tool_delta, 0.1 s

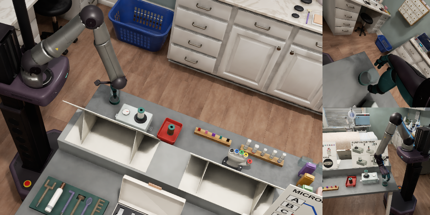R -94 1569 1259, 0 100 0, -12 0 99, 63, tips 15 7 125, 24 87 126, 6 84 126, -10 40 66, -22 39 59. Base. Camera 2514, 8 80 59, 99 -10 0

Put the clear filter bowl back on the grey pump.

R500501520500500500493t500504500i500497500m500495500r500500500l500500500 B500500500
